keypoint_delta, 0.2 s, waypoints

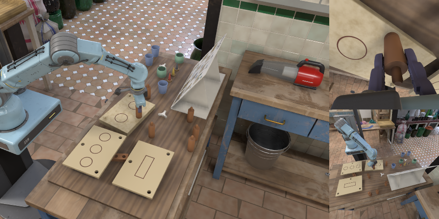R -88 947 1047, 0 100 0, 26 0 -97, 29. Base. Camera 1049, 3 68 73, 100 -4 0

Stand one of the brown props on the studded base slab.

R500502500497500513503500487
